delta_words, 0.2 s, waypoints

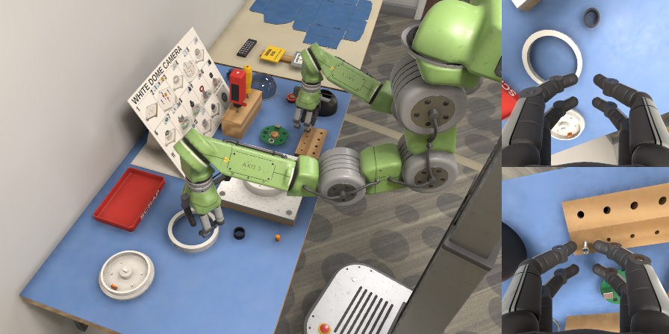R 202 1005 1158, 0 100 -1, -46 0 -89, 20, tips 18 -18 147, 18 18 147, -18 17 146, -18 -17 146. L -100 911 673, 0 100 0, 63 0 -78, 19, tips 18 18 146, 18 -18 146, -18 -18 146, -18 18 146. Base. Camera 1042, 1 72 69, 100 -2 0

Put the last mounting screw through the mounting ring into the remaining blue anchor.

R right 0 tipaway 0 close 2t500503500i500497500m500498500r500502500 L right 0 open 1t500500500i500499500m500500500r500501500 B500500500
